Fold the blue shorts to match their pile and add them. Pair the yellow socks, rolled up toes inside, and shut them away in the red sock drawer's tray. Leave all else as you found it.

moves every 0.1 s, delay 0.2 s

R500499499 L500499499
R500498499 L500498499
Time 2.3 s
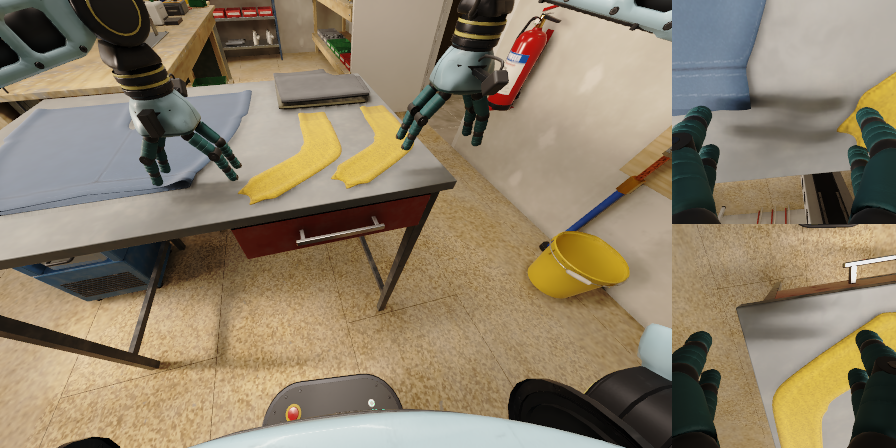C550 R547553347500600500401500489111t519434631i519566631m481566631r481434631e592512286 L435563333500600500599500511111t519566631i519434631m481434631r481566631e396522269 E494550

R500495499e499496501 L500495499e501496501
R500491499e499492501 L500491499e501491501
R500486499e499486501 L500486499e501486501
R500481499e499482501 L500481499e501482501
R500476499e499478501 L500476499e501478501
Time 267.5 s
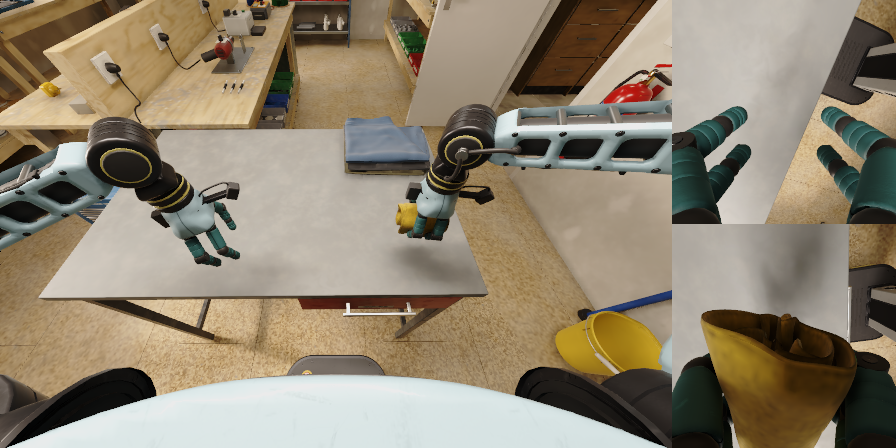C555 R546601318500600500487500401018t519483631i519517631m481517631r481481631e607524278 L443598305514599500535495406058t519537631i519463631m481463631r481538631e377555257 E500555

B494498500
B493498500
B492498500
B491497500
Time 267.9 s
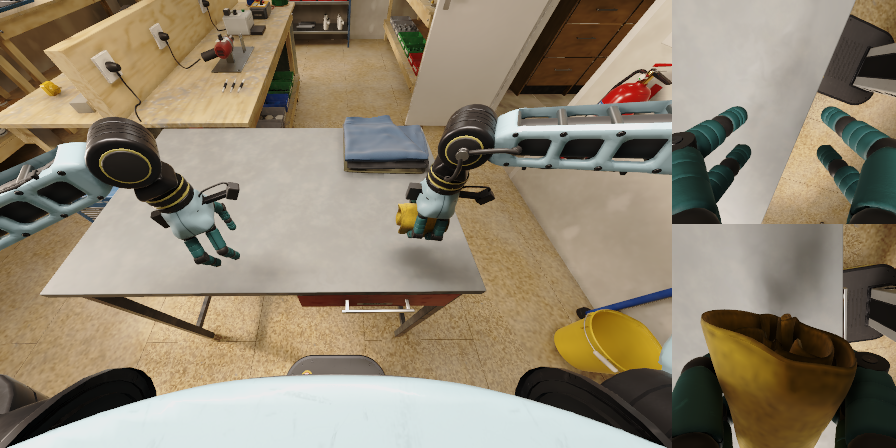C555 R546601317500600500487500401018t519483631i519517631m481517631r481481631e607524278 L443598305514599500535495406058t519537631i519463631m481463631r481538631e377554257 E500555

B490497501
B490497501
B490497500
B490497500
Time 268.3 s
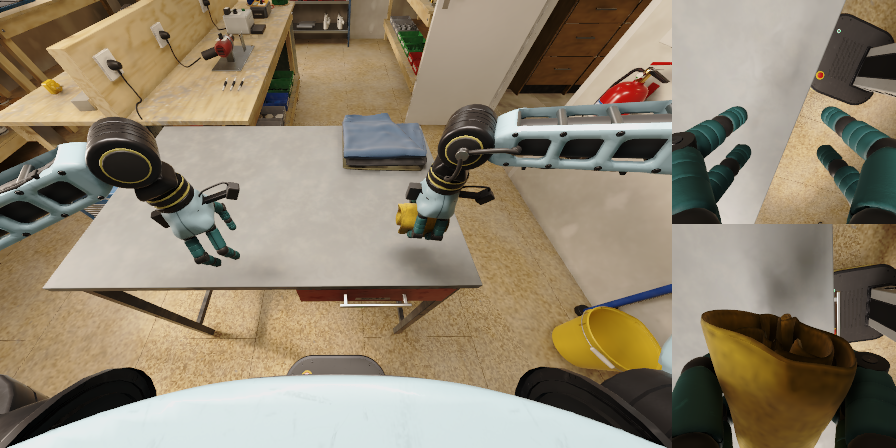C555 R546601317500600500487500401018t519483631i519517631m481517631r481481631e607524278 L443598305514599500535495406058t519537631i519463631m481463631r481538631e377554257 E500555

B491498500
B491498500
B492498500
B493498500
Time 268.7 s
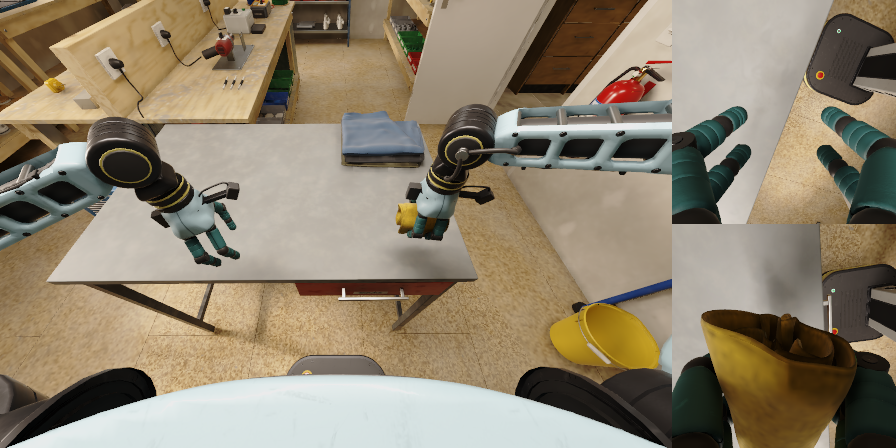C555 R546601318500600500487500401018t519483631i519517631m481517631r481481631e607524278 L443598305514599500535495406058t519537631i519463631m481463631r481538631e377555257 E500555

B495498500
B496498500
B497499500
hold
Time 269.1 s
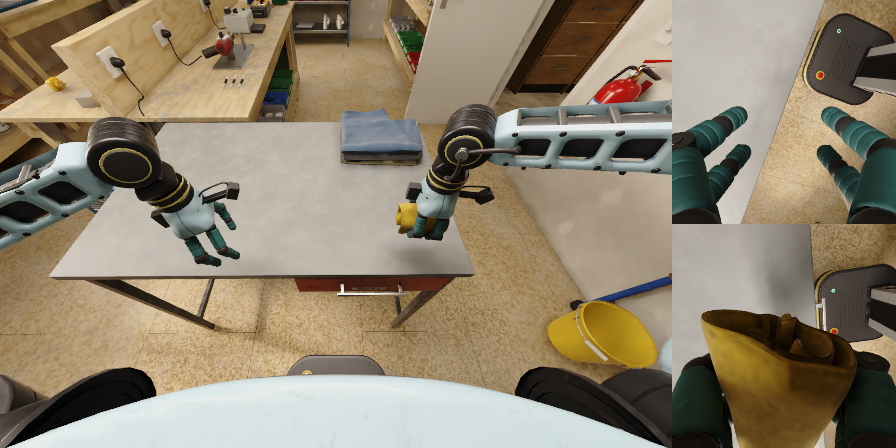C555 R546601318500600500487500401018t519483631i519517631m481517631r481481631e607524278 L443598305514599500535495406058t519537631i519463631m481463631r481538631e377555257 E500555

hold
B498500500
B497499500
B495498500
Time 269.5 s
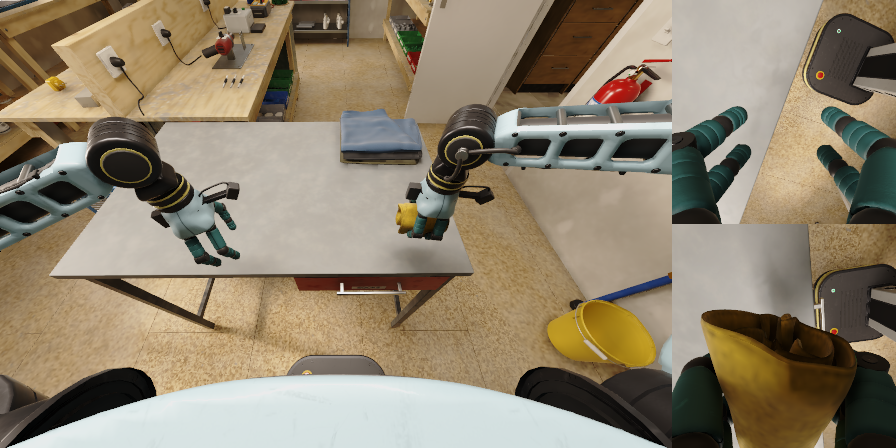C555 R546601317500600500487500401018t519483631i519517631m481517631r481481631e607524277 L443598305514599500535495406058t519537631i519463631m481463631r481538631e377554256 E500555

B494498500
B492498500
B492498500
B491497500
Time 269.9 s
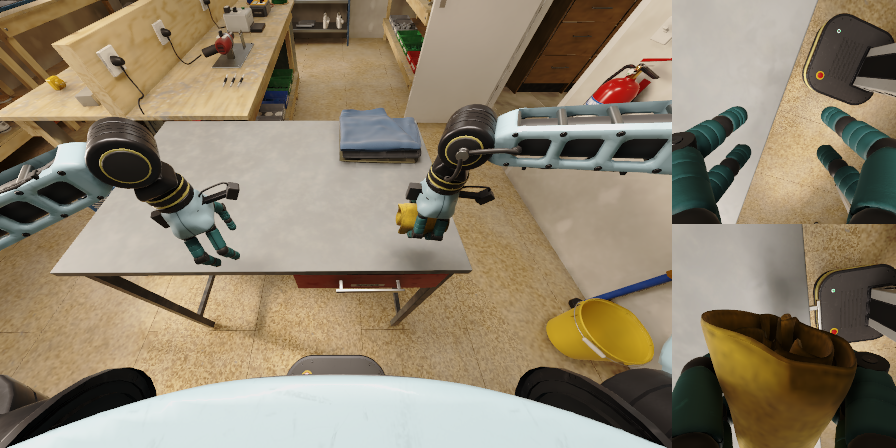C555 R546601317500600500487500401018t519483631i519517631m481517631r481481631e607524278 L443598305514599500535495406058t519537631i519463631m481463631r481538631e377554256 E500555

B490497500
B490497500
B490497500
B490497500
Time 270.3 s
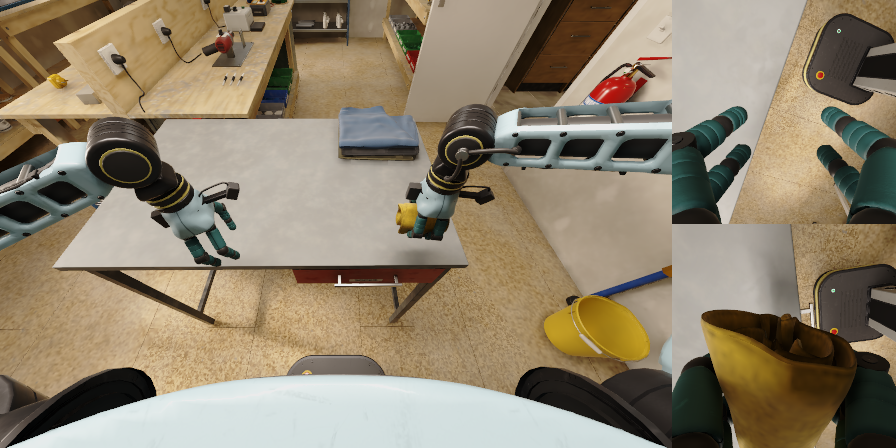C555 R546601317500600500487500401018t519483631i519517631m481517631r481481631e607524278 L443598305514599500535495406058t519537631i519463631m481463631r481538631e377554257 E500555

B491498500
B492498500
B492498500
B493498500
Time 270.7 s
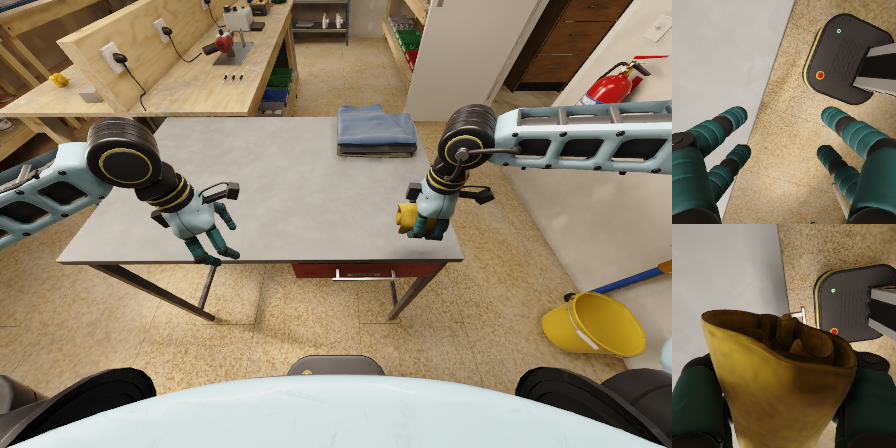C555 R546601318500600500487500401018t519483631i519517631m481517631r481481631e607524278 L443598305514599500535495406058t519537631i519463631m481463631r481538631e377555257 E500555

B494498500
B496498500
hold
B499500500
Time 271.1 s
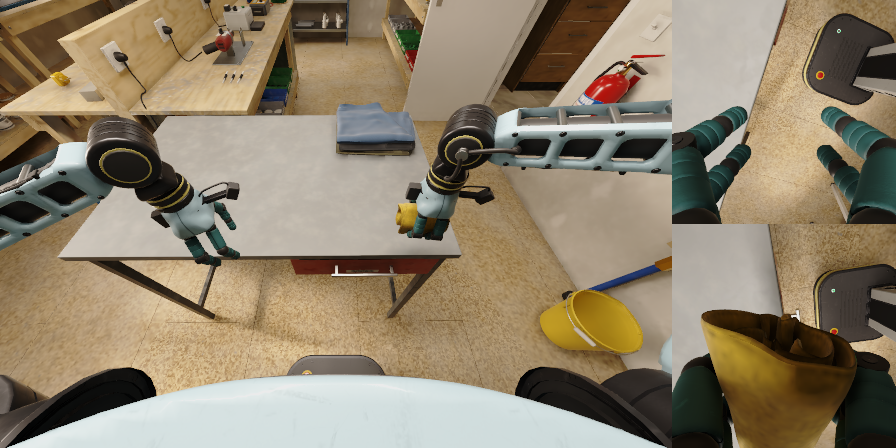C555 R546601318500600500487500401018t519483631i519517631m481517631r481481631e607524278 L443598305514599500535495406058t519537631i519463631m481463631r481538631e377555257 E500555

hold
B498500500
B496499500
B495498500
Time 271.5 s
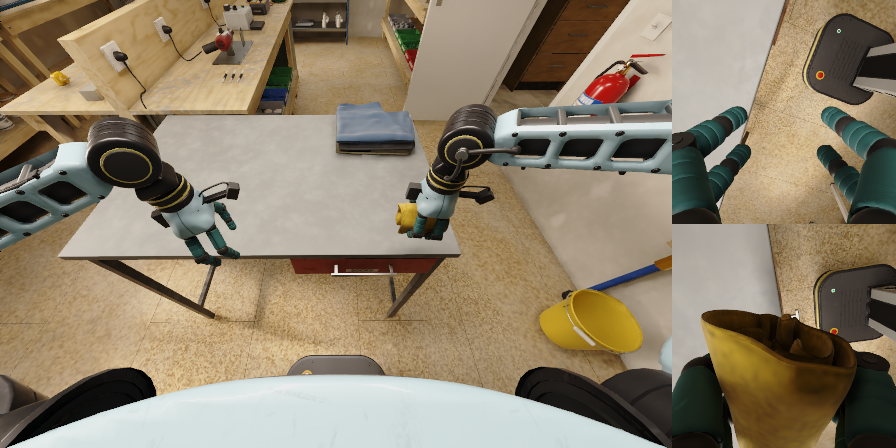C555 R546601318500600500487500401018t519483631i519517631m481517631r481481631e607524278 L443598305514599500535495406058t519537631i519463631m481463631r481538631e377555256 E500555

B494498500
B492498500
B491498500
B491497500
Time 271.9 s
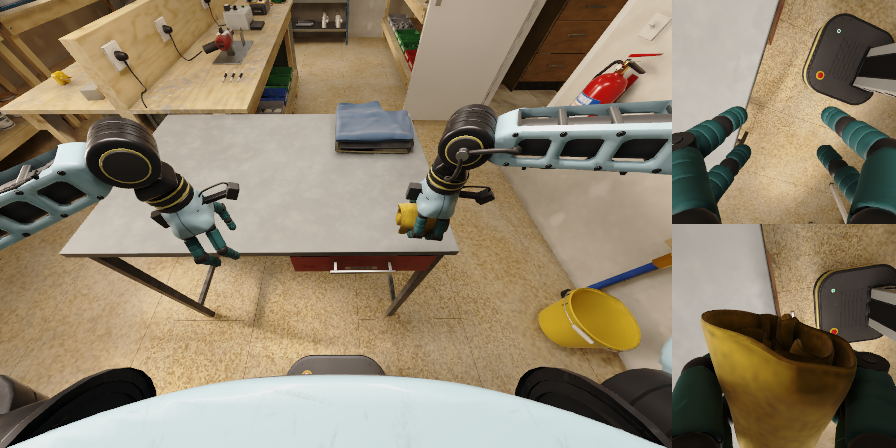C555 R546601317500600500487500401018t519483631i519517631m481517631r481481631e607524278 L443598305514599500535495406058t519537631i519463631m481463631r481538631e377554257 E500555

B490497500
B490497500
B490497500
B490497500
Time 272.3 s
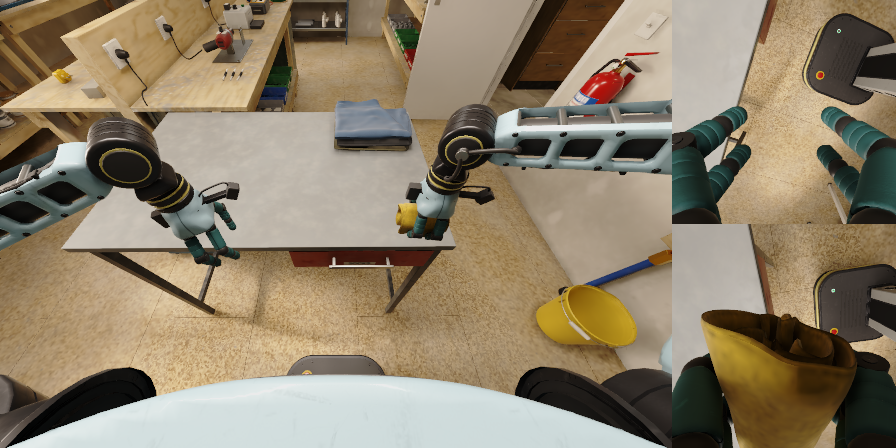C555 R546601317500600500487500401018t519483631i519517631m481517631r481481631e607524278 L443598305514599500535495406058t519537631i519463631m481463631r481538631e377554257 E500555

B491497500
B492498500
B492498500
B493498500
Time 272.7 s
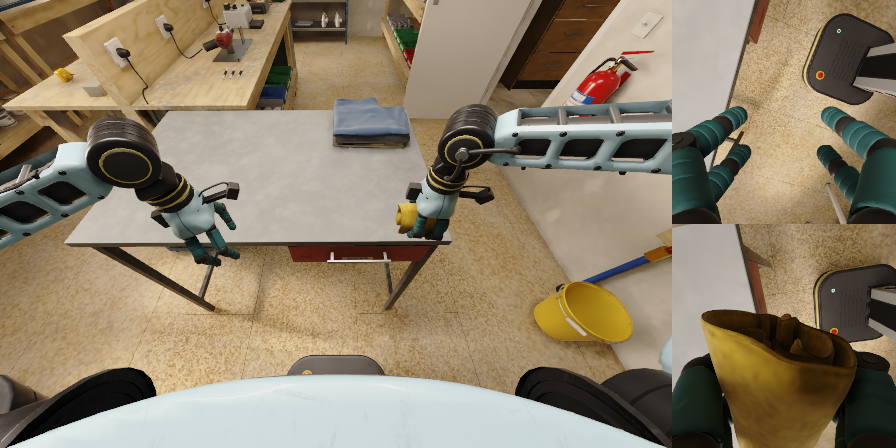C555 R546601318500600500487500401018t519483631i519517631m481517631r481481631e607524278 L443598305514599500535495406058t519537631i519463631m481463631r481538631e377555257 E500555

B495498500
B496499500
hold
hold
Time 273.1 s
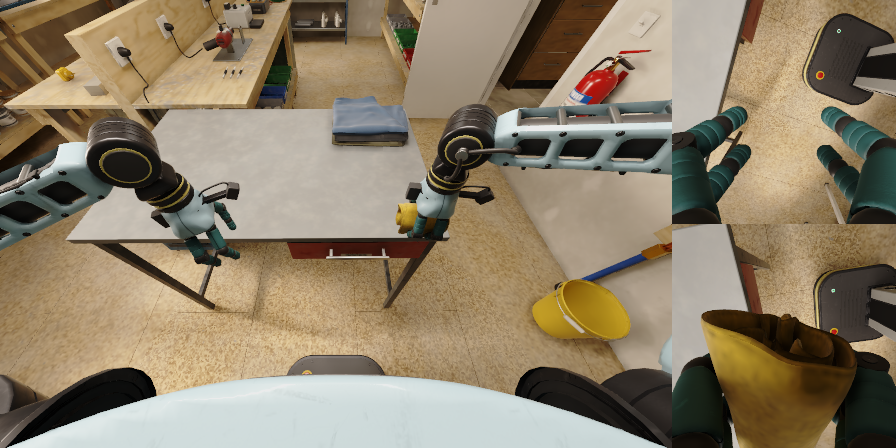C555 R546601318500600500487500401018t519483631i519517631m481517631r481481631e607524278 L443598305514599500535495406058t519537631i519463631m481463631r481538631e377555257 E500555

B499500500
B497499500
B496499500
B495498500
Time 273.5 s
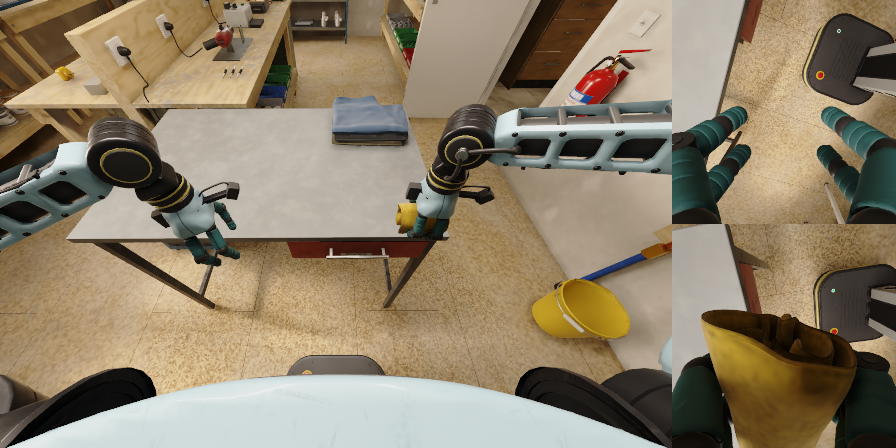C555 R546601317500600500487500401018t519483631i519517631m481517631r481481631e608524277 L443598305514599500535495406058t519537631i519463631m481463631r481538631e377554256 E500555

B494498500
B492498500
B491498500
B491497500
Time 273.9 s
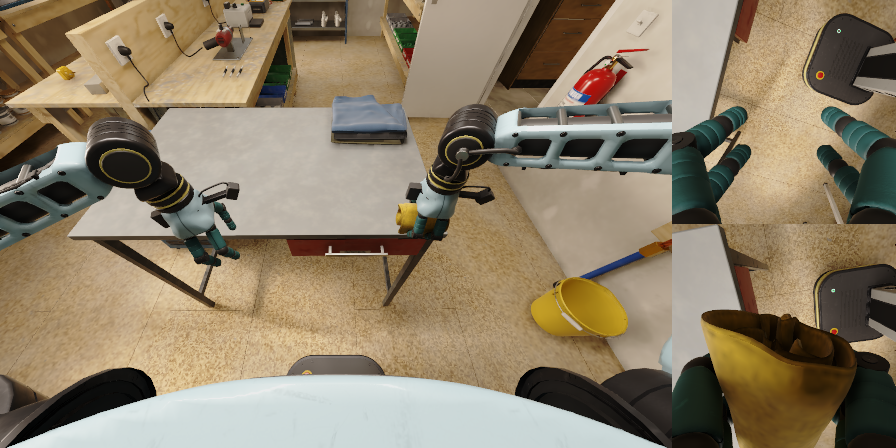C555 R546601317500600500487500401018t519483631i519517631m481517631r481481631e607524278 L443598305514599500535495406058t519537631i519463631m481463631r481538631e377554257 E500555

B491497500
B490497500
B490497500
B490497500
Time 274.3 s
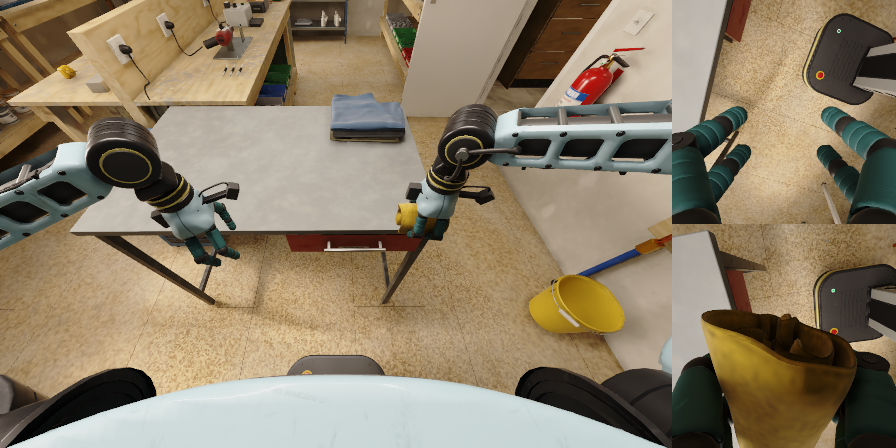C555 R546601318500600500487500401018t519483631i519517631m481517631r481481631e607524278 L443598305514599500535495406058t519537631i519463631m481463631r481538631e377554257 E500555

B491498500
B492498500
B492498500
B493498500
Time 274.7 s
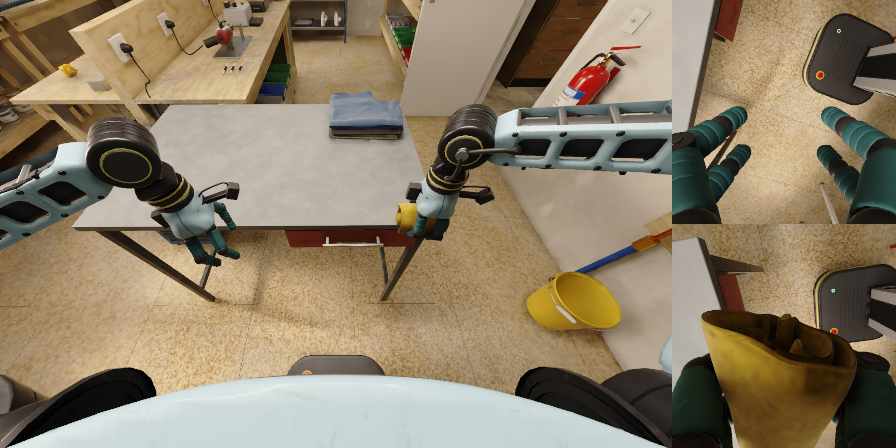C555 R546601318500600500487500401018t519483631i519517631m481517631r481481631e607524278 L443598305514599500535495406058t519537631i519463631m481463631r481538631e377555257 E500555

B495498500
B497499500
B498499500
hold
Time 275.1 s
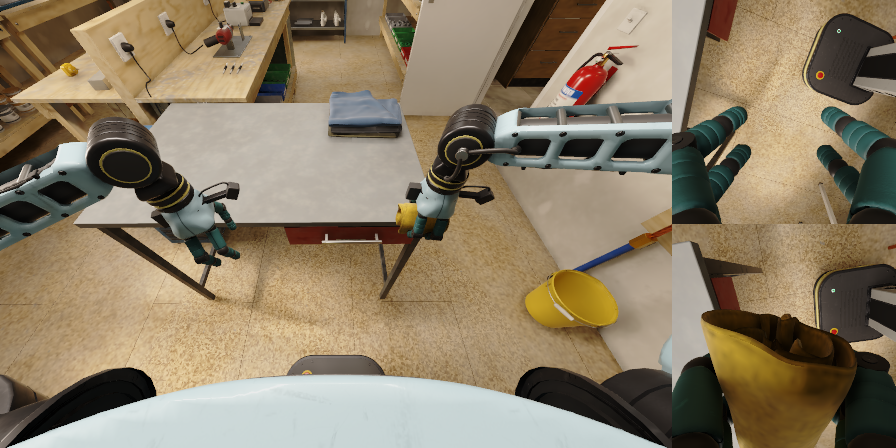C555 R546601318500600500487500401018t519483631i519517631m481517631r481481631e607524278 L443598305514599500535495406058t519537631i519463631m481463631r481538631e377555257 E500555

B498500500
B496499500
B494498500
B492498500
